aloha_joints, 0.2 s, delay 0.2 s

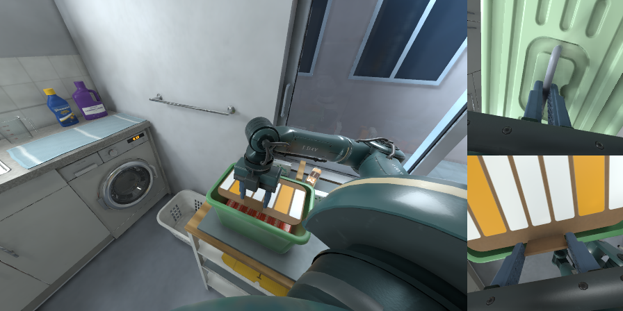R joints 51 70 -45 137 -92 105 124, 308 -270 243, -1 0 -100, -88 -47 1, 59. L joints 135 99 -118 112 -98 96 -57, 364 500 300, 23 8 -97, -92 -32 -24, 9. Torso joints 484. Base. Camera 101 -50 609, 66 -47 -58, -58 -82 0
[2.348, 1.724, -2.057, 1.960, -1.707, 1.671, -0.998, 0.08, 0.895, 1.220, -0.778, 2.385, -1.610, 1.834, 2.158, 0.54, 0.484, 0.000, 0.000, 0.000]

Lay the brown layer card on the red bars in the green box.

[2.349, 1.724, -2.056, 1.962, -1.707, 1.673, -0.997, 0.00, 0.730, 1.227, -0.882, 2.369, -1.837, 1.685, 2.113, 0.50, 0.484, 0.000, 0.000, 0.000]
